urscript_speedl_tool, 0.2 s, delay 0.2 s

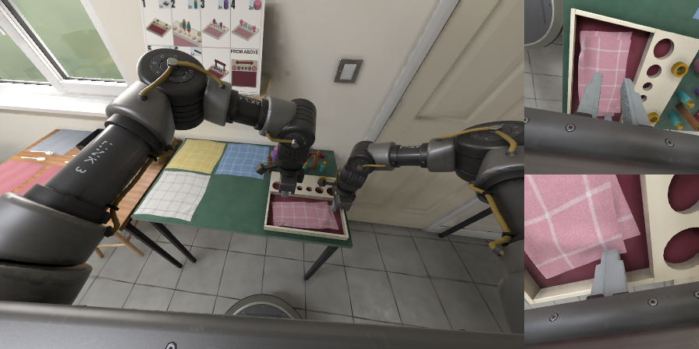R 302 645 380, 0 100 -1, 15 1 99, 0. L 80 489 358, 2 99 10, 15 -10 98, 25. Base. Head 3 49. Camera 1446, 0 75 66, 100 0 0

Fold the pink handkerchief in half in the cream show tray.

speedl(in_tool([0.012, 0.022, 0.000, 0.00, 0.00, 0.00]), a=5) # right
rq_move(255) # right
speedl(in_tool([0.000, 0.000, 0.000, 0.00, 0.00, 0.00]), a=5) # left
rq_move(198) # left
set_base([0.000, 0.000, 0.00])
set_head([0.00, 0.00])
